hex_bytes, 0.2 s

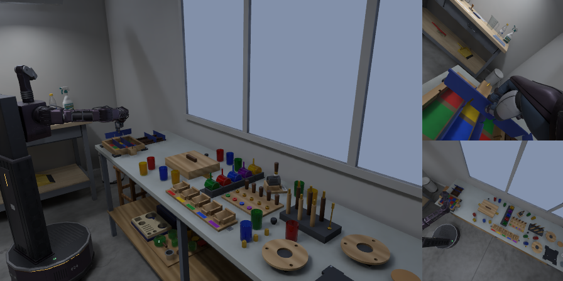R -698 620 2164, -5 100 7, -57 -9 82, 0, tips 13 35 104, 20 43 106, 5 44 105, -8 34 49, -16 30 47. Base. Camera 732, -1 31 95, 100 2 0

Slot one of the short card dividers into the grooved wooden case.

8137FB8AC8088057F3FFF800800800800800800800800800800800800800800800800800800
